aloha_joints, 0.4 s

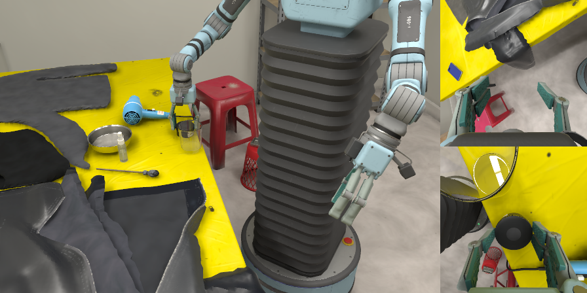R joints -17 40 98 39 -79 159, 231 -400 40, 0 0 -100, 44 -90 0, 70. L joints 40 14 67 29 -81 -79, 585 258 211, 46 -25 -85, -87 -32 -38, 90. Torso joints 441. Camera 1240 391 758, -71 -45 -54, -53 85 -1
[0.704, 0.250, 1.169, 0.498, -1.421, -1.376, 0.75, -0.299, 0.706, 1.707, 0.682, -1.379, 2.771, 0.58, 0.441]

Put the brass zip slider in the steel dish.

[0.703, 0.251, 1.169, 0.499, -1.421, -1.376, 0.75, -0.307, 0.741, 1.751, 0.709, -1.401, 2.804, 0.65, 0.441]
